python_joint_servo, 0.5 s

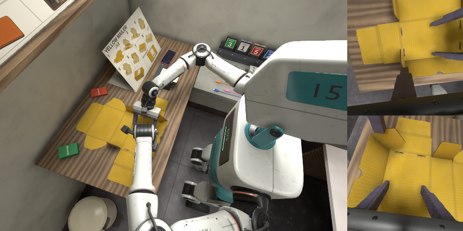R joints 88 32 -100 90 -75 55 -37, 498 -28 19, 2 48 -88, 100 -4 0, 88. L joints 118 24 -117 104 -68 70 69, 426 91 91, 1 0 -100, -1 -100 0, 0. Torso joints 340. Base. Camera 318 277 874, 5 -47 -88, -96 -28 9
right.servo_j([1.534, 0.566, -1.739, 1.570, -1.306, 0.961, -0.639])
right.gripper.move(0.088)
left.servo_j([2.058, 0.427, -2.050, 1.821, -1.192, 1.227, 1.207])
left.gripper.move(0.000)
torso.move(0.340)
base.move(0.000, 0.000, 0.000)

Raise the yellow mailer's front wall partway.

right.servo_j([1.518, 0.555, -1.752, 1.562, -1.319, 0.954, -0.645])
left.servo_j([2.019, 0.403, -2.044, 1.701, -1.178, 1.256, 1.123])
torso.move(0.339)
